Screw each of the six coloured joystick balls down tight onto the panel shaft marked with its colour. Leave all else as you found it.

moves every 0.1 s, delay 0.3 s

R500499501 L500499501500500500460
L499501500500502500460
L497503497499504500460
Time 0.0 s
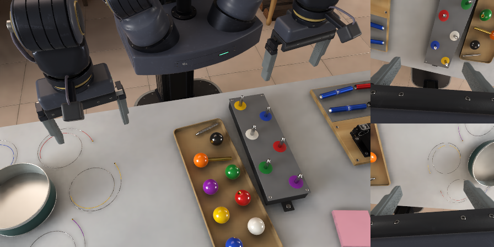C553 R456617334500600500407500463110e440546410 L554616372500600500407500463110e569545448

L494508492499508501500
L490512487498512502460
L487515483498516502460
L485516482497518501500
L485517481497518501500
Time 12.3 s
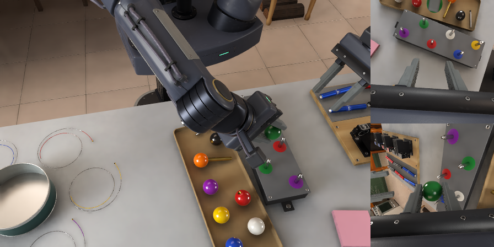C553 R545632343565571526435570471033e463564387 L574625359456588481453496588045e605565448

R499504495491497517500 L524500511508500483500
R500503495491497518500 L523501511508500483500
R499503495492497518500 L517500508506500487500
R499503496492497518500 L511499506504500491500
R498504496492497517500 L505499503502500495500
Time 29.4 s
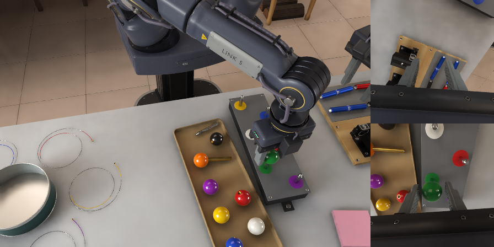C553 R545648336500600501594500533044e484574383 L592626366500600500452500588045e596560445

hold
R500499502500500500466
hold
hold
hold
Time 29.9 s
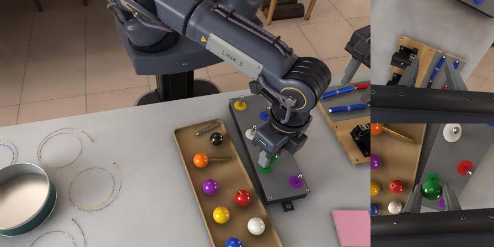C553 R545648336499600501579500562033e483575383 L592626366500600500452500588045e596560444

R500499502500523500500
R500500502500546500500
R500500502500558500500
R500499502499558500500
R500499502499559500500
R500499502500559500500
R500499502500560501500
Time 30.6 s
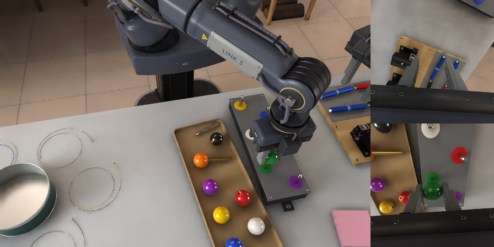C553 R545648336500600501599500515033e485574384 L592626366500600500452500588045e596560445

R500499502500558501500
R500499501500558501500
R500499501500558500500
R500499501500559500500
R500499501500557501500
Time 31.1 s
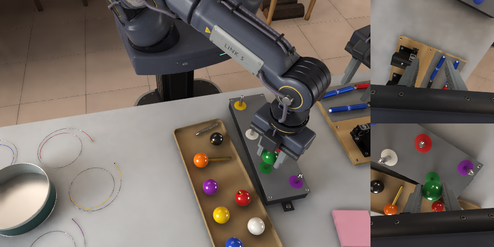C553 R545648336500600500563501422033e488571387 L592626366500600500452500588045e596560445

R500499501499558501500
R500499501499558501500
R500499501499557500500
R500499501499558500500
R500499501499558501500
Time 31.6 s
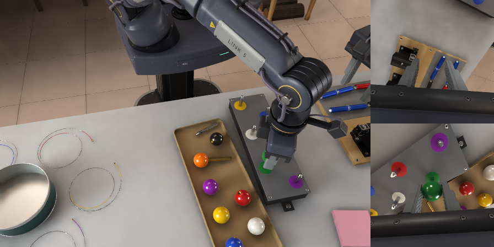C553 R545648336499600501464501407033e492569391 L592626366500600500452500588045e596560444

R500499501499558501500
R500499501499558501500
R500499501499558501500
R500499501499558501500
R499499501499558501500
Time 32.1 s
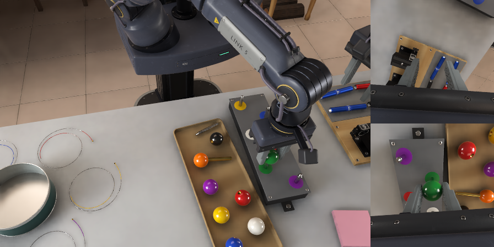C553 R545648336500600501401500483033e496568394 L592626366500600500452500588045e596560444

R499499501500557501500
R499499501500558501500
R499499501500558501500
R499499501500559501500
R499499501500558501500
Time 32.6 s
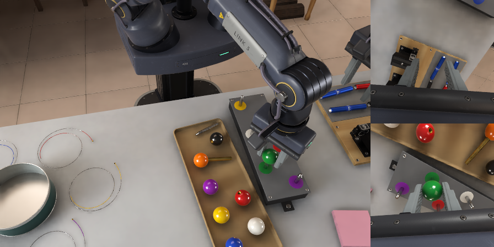C553 R545648336500600501428500569033e501568398 L592626366500600500452500588045e596560444

R499499501500557501500
R499499501500557500500
R499499501499554500511
R499499501499535500500
hold
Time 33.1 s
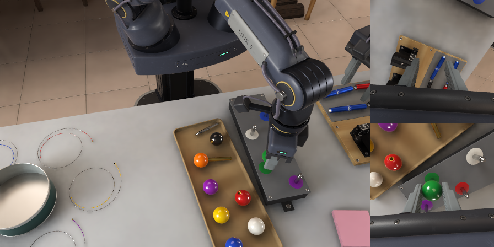C553 R545648336499600501533499594033e506569401 L592626366500600500452500588045e596560444

hold
R499499501500500501500
hold
R499500500500496500500
R499499501500477499500
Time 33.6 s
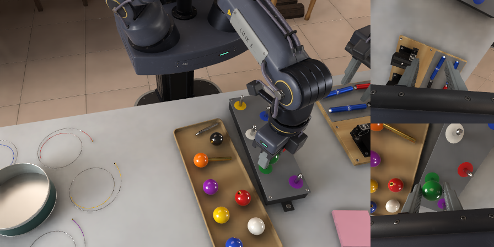C553 R545648336500600501575499566037e509570403 L592626366500600500452500588045e596560445

R499499501500457499500
R499499501500445500500
R499499500501443500500
R499499500501443500500
R499500501500442500500
